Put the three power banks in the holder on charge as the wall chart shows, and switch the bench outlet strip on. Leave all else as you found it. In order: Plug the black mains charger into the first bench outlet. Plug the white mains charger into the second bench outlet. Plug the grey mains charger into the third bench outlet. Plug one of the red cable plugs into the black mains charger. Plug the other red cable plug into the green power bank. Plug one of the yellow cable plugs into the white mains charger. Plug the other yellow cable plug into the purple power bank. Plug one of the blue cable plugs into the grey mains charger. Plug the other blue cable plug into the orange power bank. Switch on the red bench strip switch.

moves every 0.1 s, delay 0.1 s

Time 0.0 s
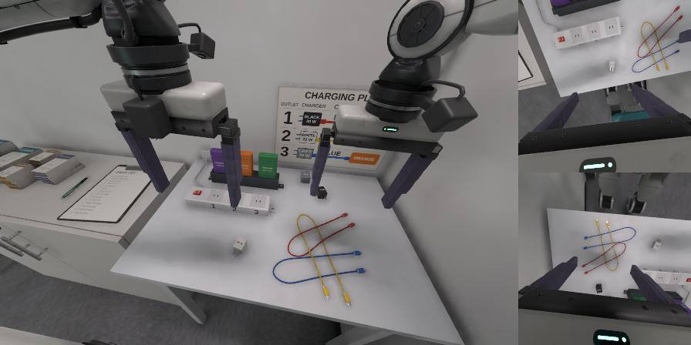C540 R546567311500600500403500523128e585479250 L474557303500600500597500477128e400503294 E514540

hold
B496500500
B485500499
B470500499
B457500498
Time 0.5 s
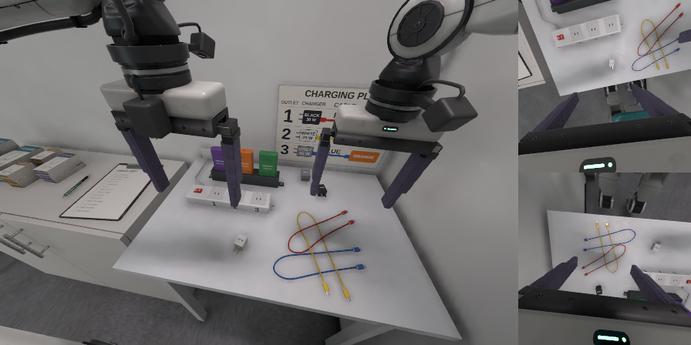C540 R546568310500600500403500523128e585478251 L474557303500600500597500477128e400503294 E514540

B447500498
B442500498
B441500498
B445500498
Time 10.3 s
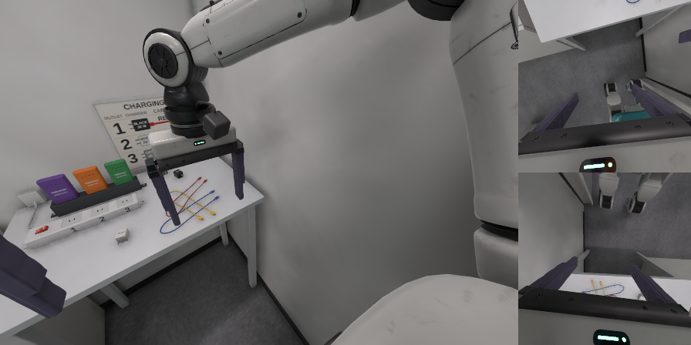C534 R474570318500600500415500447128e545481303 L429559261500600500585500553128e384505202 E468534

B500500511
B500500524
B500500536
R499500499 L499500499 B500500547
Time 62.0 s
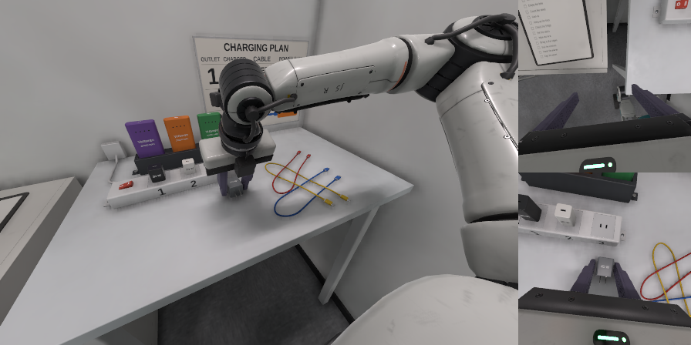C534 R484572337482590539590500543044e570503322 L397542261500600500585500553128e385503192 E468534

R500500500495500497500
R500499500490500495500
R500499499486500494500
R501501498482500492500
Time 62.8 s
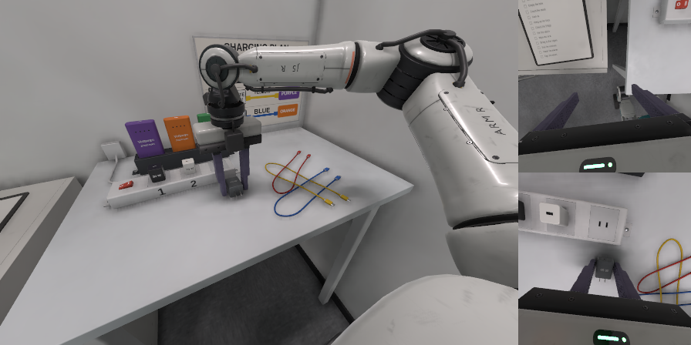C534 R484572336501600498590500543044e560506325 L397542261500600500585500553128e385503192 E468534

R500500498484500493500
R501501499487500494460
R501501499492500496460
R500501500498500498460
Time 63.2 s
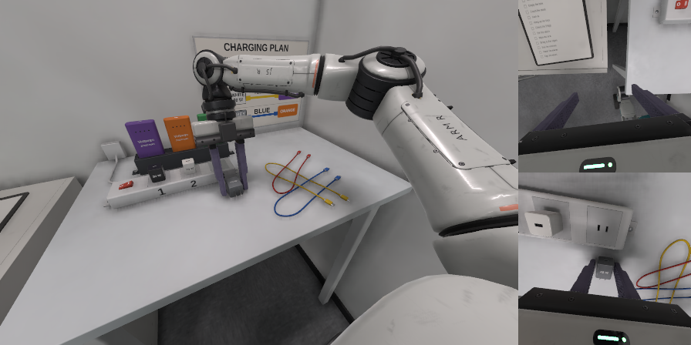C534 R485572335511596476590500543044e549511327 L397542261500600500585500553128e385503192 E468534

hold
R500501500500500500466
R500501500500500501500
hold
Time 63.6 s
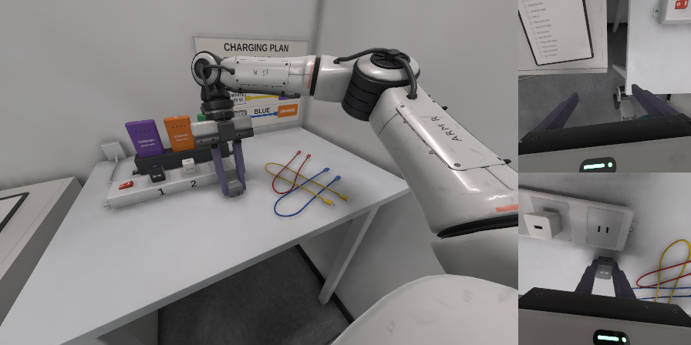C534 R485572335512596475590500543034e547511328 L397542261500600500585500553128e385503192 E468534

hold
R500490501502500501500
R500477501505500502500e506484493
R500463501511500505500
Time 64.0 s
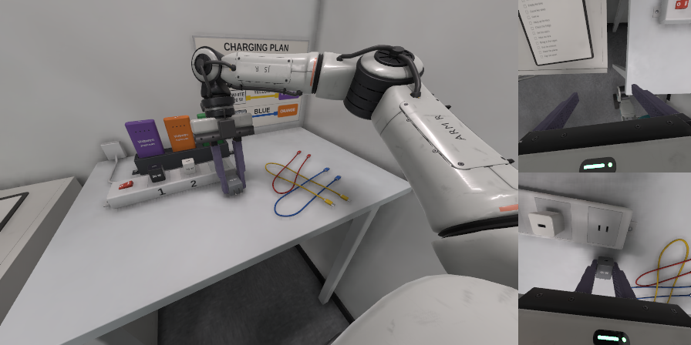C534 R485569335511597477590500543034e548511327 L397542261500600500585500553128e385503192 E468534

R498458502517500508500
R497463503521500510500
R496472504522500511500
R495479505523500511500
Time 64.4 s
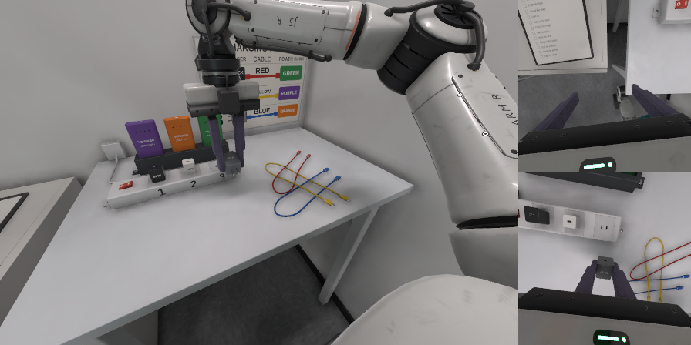C534 R484554337499600504590500543034e556500322 L397542261500600500585500553128e385503192 E468534

R495483506523500511500
R496485506523500511500
R495486506524500511500e521490488
R494488506524500511500
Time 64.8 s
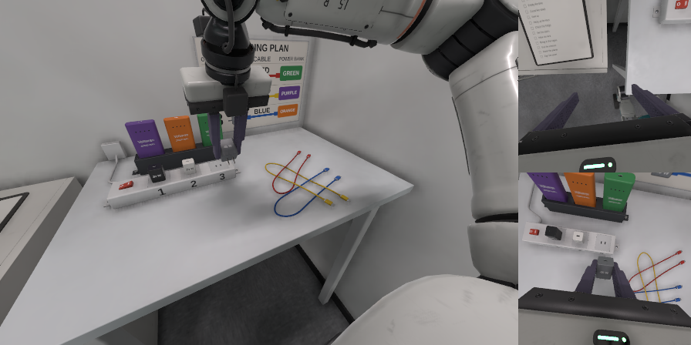C534 R482546339482590539590500543034e567495317 L397542261500600500585500553128e385503192 E468534

R494489507523500511500
R494490511523500512500
R492492513524500512500
R488495518524500511500
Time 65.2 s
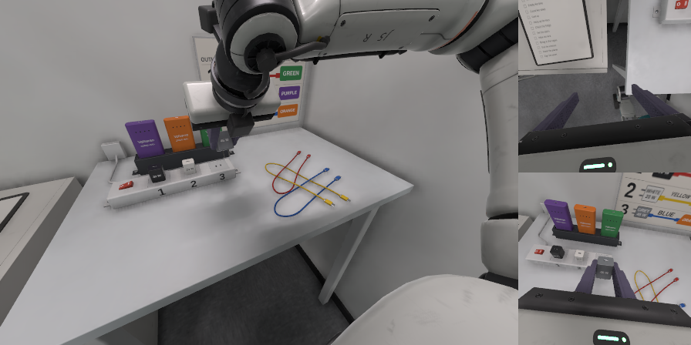C534 R479542343468566568590500543034e573493314 L397543261500600500585500553128e385503192 E468534

R485499524523500510500e487502506
R484509528521500510500e480508512
R484519527517500509500e476515517
R489524518511500505500e479517516
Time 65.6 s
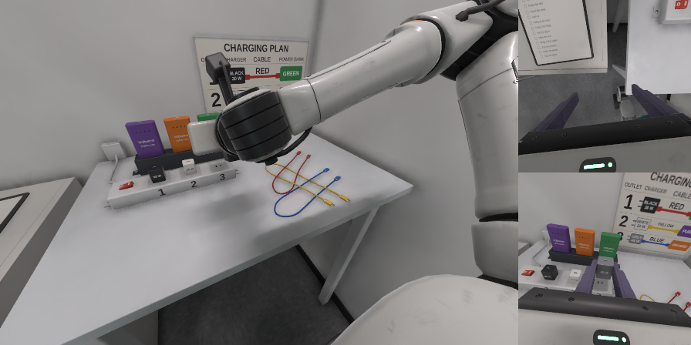C534 R472544354460536585590500543034e569495317 L397543261500600500585500553128e385503192 E468534

R495524509505500502500e484514511
R499518503502500501500e491509507
R500512501
hold
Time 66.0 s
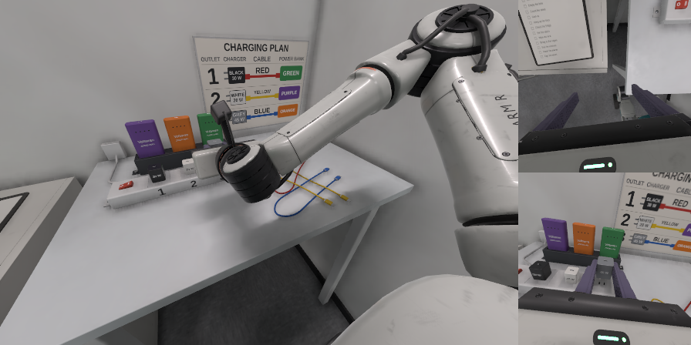C534 R470553357459528587590500543034e561501322 L397542261500600500585500553128e385503192 E468534

hold
hold
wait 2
R500501500
R501503500
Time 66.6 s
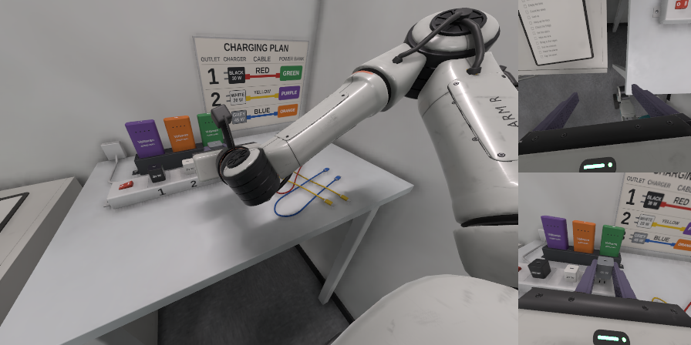C534 R470554357459528587590500543034e561501322 L397542261500600500585500553128e385503192 E468534

R501504500
R500504500
R500505500
R500506500
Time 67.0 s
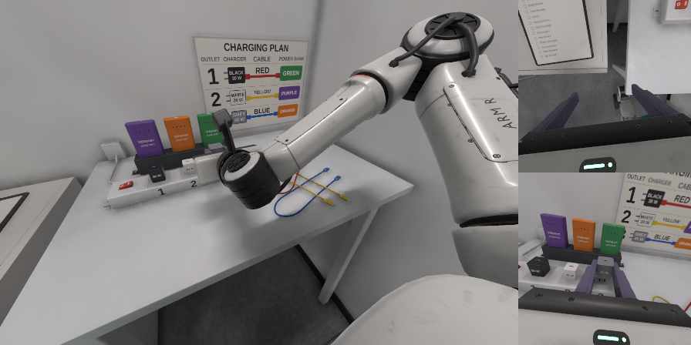C534 R470555357459528587590500543034e560502323 L397542261500600500585500553128e385503192 E468534

R500506500
R500505500
R500506500
R501507500
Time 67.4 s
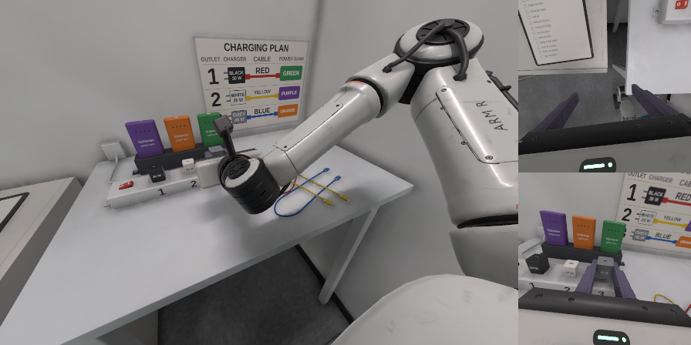C534 R470557357459527587590500543034e559503324 L397542261500600500585500553128e385503192 E468534

R501509500499500499500
R501511500498500498500
R501512500497500498500
R501511500e498500500
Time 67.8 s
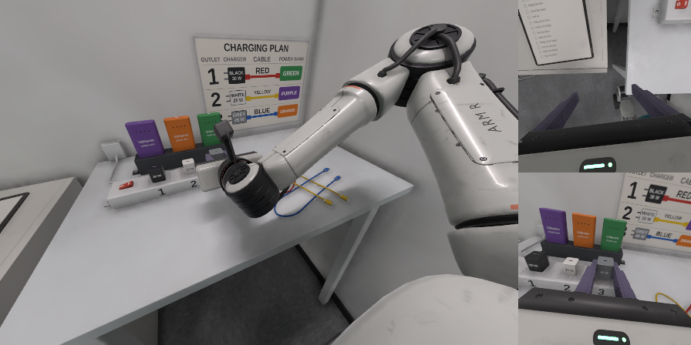C534 R470559357459527587590500543034e559505325 L397543261500600500585500553128e385503193 E468534

R501513500497500498500
R501516500
R501518500496500498500
R501520500
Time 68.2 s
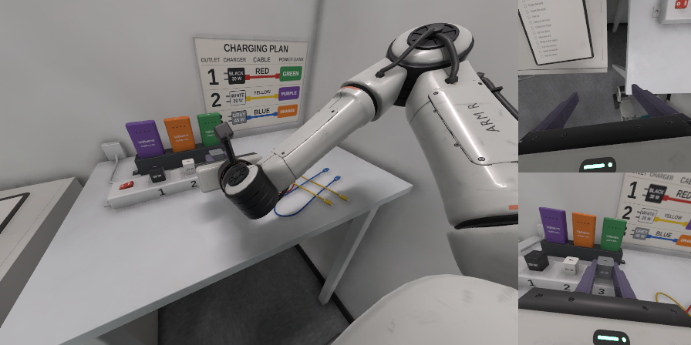C534 R470560357459527587590500543034e558505325 L397542261500600500585500553128e385503193 E468534

R501519500495500497500
R501521500
R501524500
R501526500494500497500
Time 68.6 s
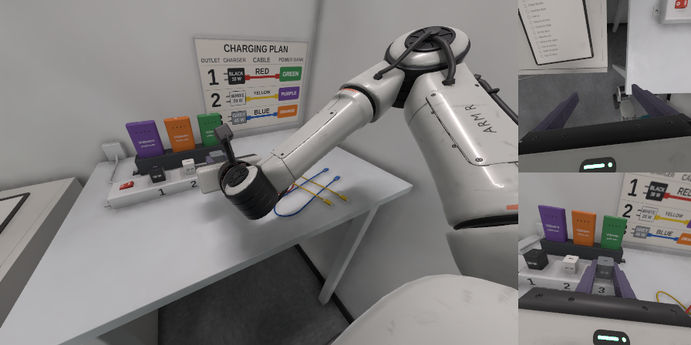C534 R470561358459528587591500543034e558505325 L397542261500600500585500553128e385503193 E468534

R499502502499500500500
hold
hold
hold
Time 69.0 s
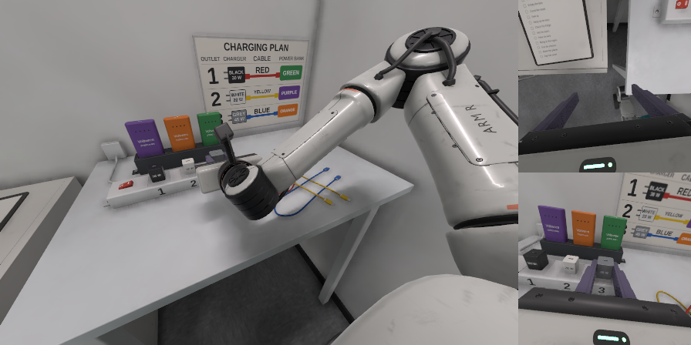C534 R470560357459528587591501542034e558505325 L397542261500600500585500553128e385503192 E468534

hold
hold
R500500500500500500500
hold
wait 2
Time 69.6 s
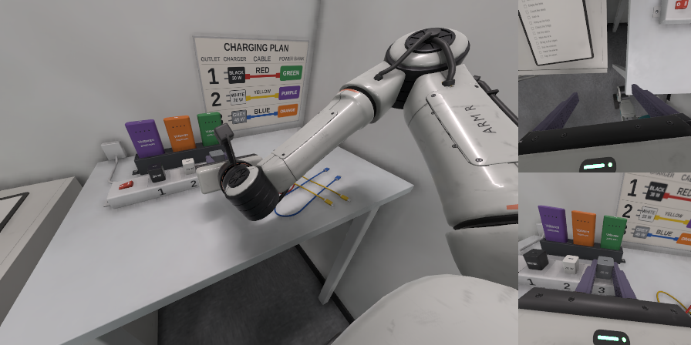C534 R470560357459527587591501542034e558506325 L397542261500600500585500553128e385503192 E468534

R500501501500500500515
hold
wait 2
R500499499
R503494492498500499500
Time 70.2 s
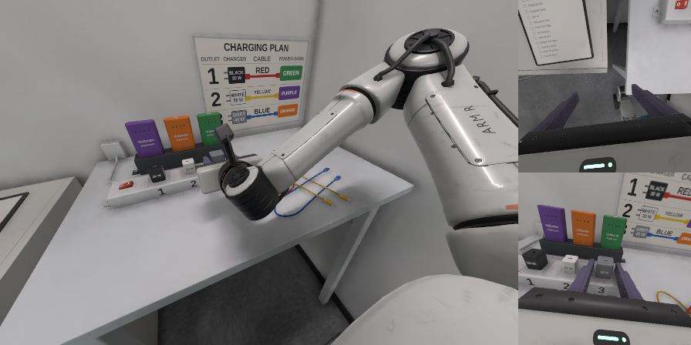C534 R470561357459528587591501542049e558506325 L397542261500600500585500553128e385503192 E468534

R508488485495499497500
R517480480491494495500
R525475479488487493494
R527477484488482492500
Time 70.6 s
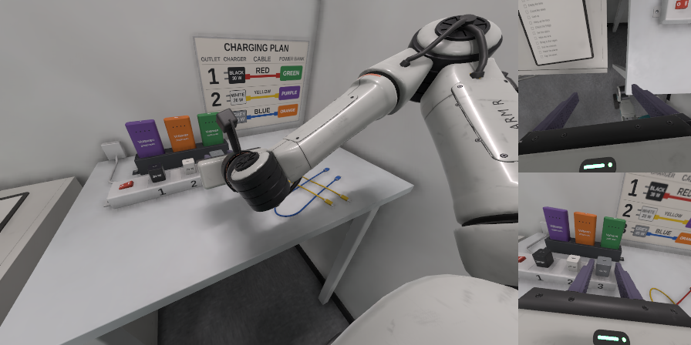C534 R474555352457536583589500546049e567502322 L397543261500600500585500553128e385503192 E468534

R525482493489478492490e580527473
R523486499490477492500
R521486501491477492500
R522487503492477490497e525534493
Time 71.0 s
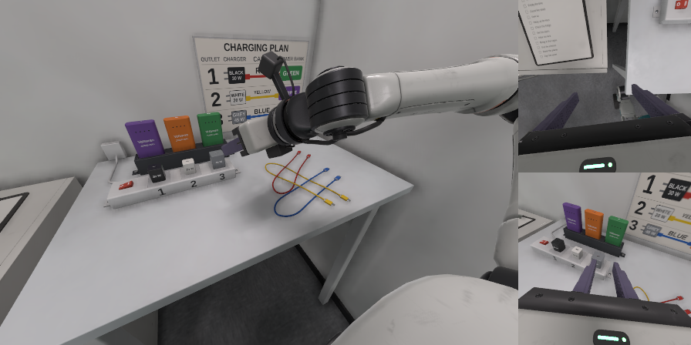C534 R485547348441554560571500570039e600512311 L397542261500600500585500553128e385503192 E468534

R523487504493475489500e512525499
R525490505493474488497e502510502
R524491506494474487500
R523495510496474486500
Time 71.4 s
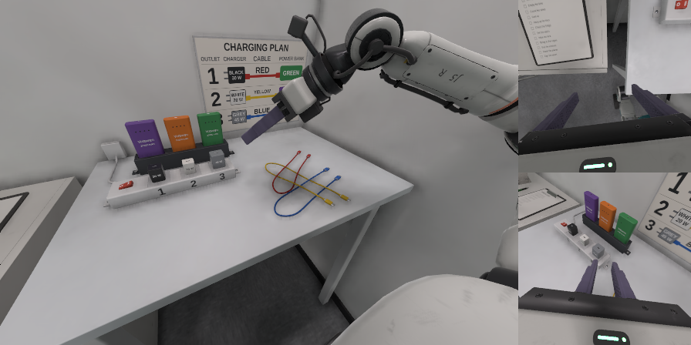C534 R496541350434569530542500591033e607522309 L397542261500600500585500553128e385503192 E468534

R522498515498474485500
R522502519499474484500
R521506523500475484500
R521509527501475484500
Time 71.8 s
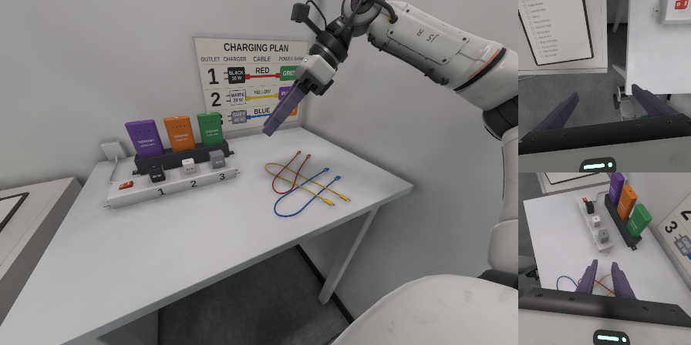C534 R506539356444583502503500600033e598516315 L397542261500600500585500553128e385503192 E468534

R521510529503476484500
R521510529505476484500e457484512
R521510529507476484500
R522511529509476484500
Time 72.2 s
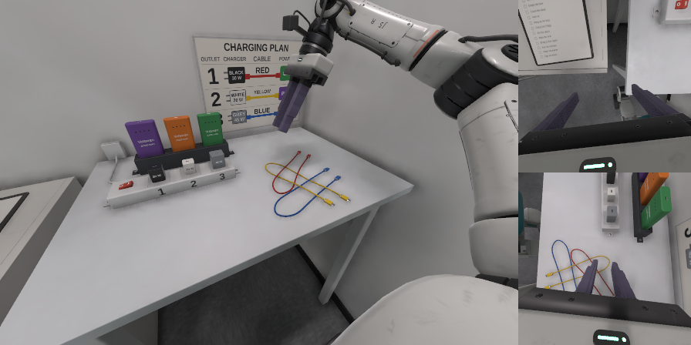C534 R515543368466593487466501594033e581509322 L397542261500600500585500553128e385503192 E468534

R522513529510476485500
R523516529511475486500
R524524527512475487500
R524532522511478488500
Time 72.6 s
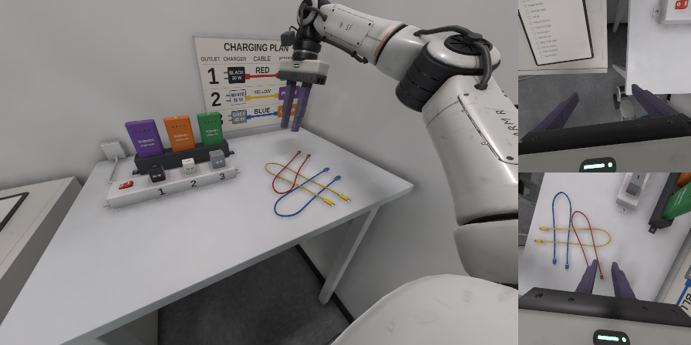C534 R524548380490599492434499575033e567507325 L397542261500600500585500553128e385503192 E468534

R522536516510482491500
R517532510508487494500
R511522505505492497500
R505512502503495499500
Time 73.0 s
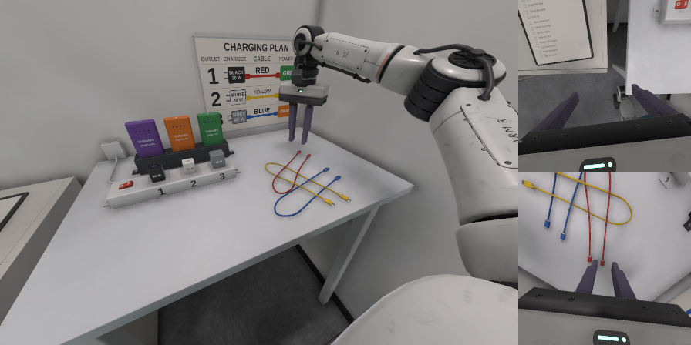C534 R534562387504600505416500554033e575512325 L397542261500600500585500553128e385503192 E468534

R501505501
hold
R500500500
hold
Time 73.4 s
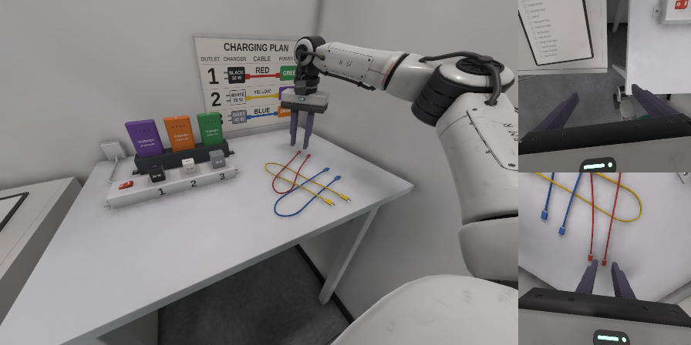C534 R535566388505600508414500550033e578513325 L397542261500600500585500553128e385503192 E468534

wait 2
R500505500500501500489
R500510500e501500500
R500514500499501500500
R500514499
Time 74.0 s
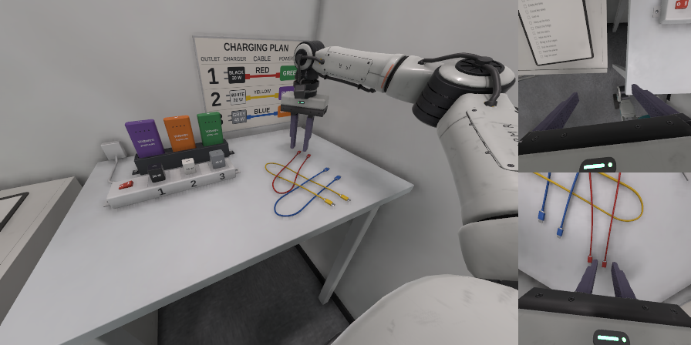C534 R535569388505600508414500551033e578514325 L397542261500600500585500553128e385503192 E468534

R501512499
R500507500
R500503500
hold
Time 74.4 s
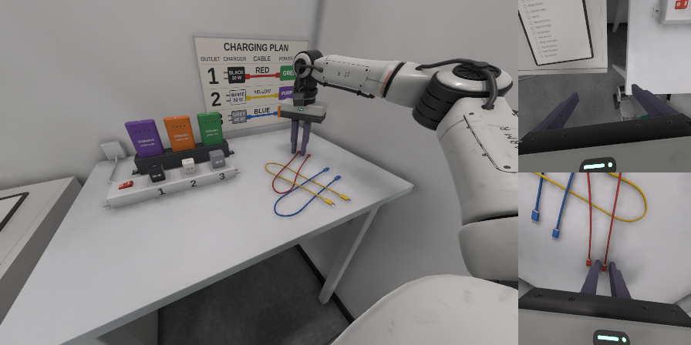C534 R535573388505600507414500552022e579515325 L397542261500600500585500553128e385503192 E468534

hold
R500501500500500500478
hold
hold
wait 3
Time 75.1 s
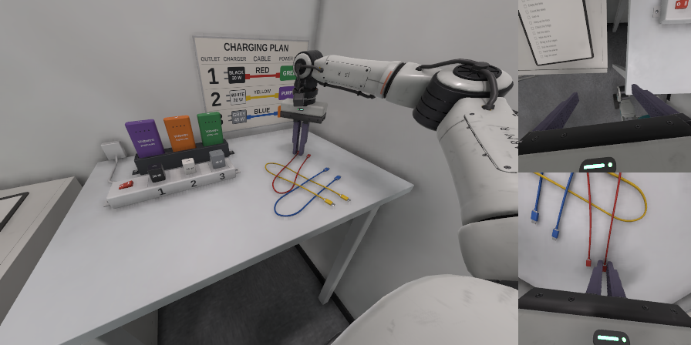C534 R535573388504600507414500552011e579515325 L397542261500600500585500553128e385503192 E468534

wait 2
R500489500498503501500
R500475499496507502500
R497460495494512504500
R493453489493518506500
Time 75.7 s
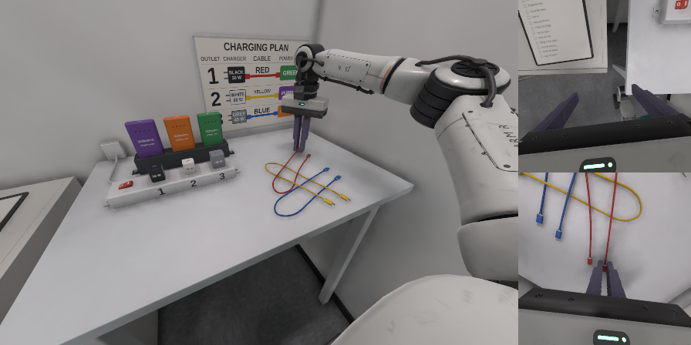C534 R535568387503600504417500556011e577514325 L397542261500600500585500553128e385503192 E468534

R487459476494522506500
R481470463495525505500
R478478456496526504500e519489488
R476482453496526504500e520490487
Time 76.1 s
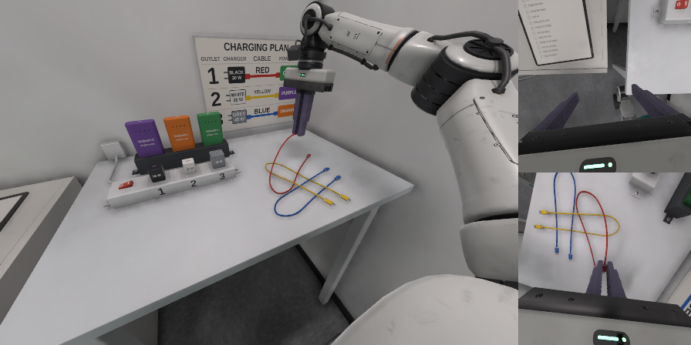C534 R530551377494600496439500579011e576508323 L397542261500600500585500553128e385503192 E468534

R475483452497526505500e520492487
R475483452497527506500e518493488
R476483452498527506500e516493488
R475483453499526506500e513491488
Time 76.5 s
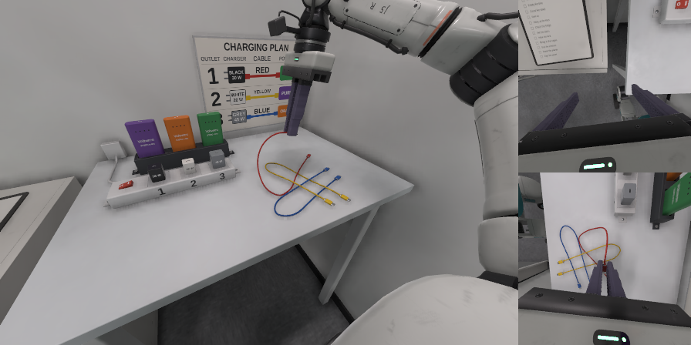C534 R519542357486599497475500597011e584504317 L397542261500600500585500553128e385503192 E468534

R472485456499526507500e509490488
R469488460499526509500e506490489
R463492467501524511500e504491490
R458496474503523514500e502491492
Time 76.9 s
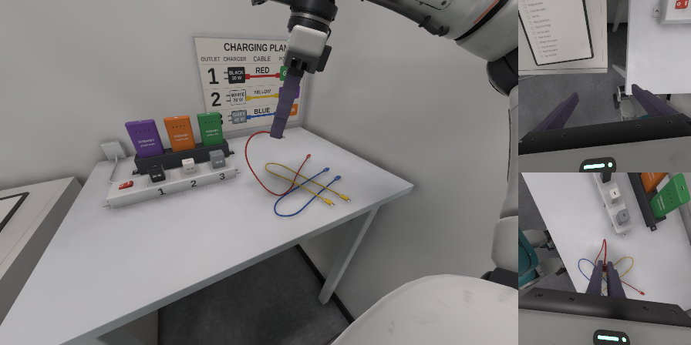C534 R507536338476597504515500599011e589500312 L397542261500600500585500553128e385503192 E468534

R455499478504522515500e498493496
R455499481506522515500e493493499
R454500482508521515500e486485495
R453500482509521515500e477478493
